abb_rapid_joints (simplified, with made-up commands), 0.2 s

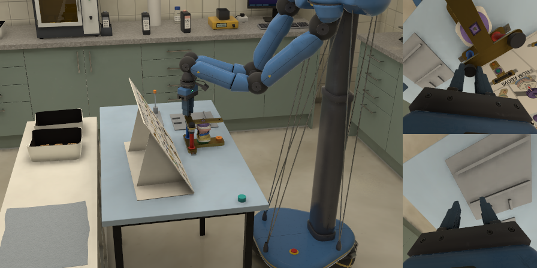R joints 10 20 88 0 -108 3, 542 -297 81, 0 0 -100, 23 97 0, 46. L joints -23 38 70 0 -107 -22, 603 -4 147, 1 0 -100, 71 71 0, 27. Torso joints 789. Base. Camera 930 2182 1065, -16 -89 -42, -98 17 0
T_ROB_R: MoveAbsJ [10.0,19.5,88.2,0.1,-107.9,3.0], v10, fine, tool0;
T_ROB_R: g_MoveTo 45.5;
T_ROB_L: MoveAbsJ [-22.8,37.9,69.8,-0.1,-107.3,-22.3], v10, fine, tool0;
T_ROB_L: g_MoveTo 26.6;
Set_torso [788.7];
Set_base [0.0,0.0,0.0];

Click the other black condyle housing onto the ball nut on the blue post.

T_ROB_L: MoveAbsJ [-22.7,38.1,69.1,0.0,-107.4,-21.7], v20, fine, tool0;
T_ROB_L: g_MoveTo 0.0;
Set_base [0.1,-0.1,0.0];
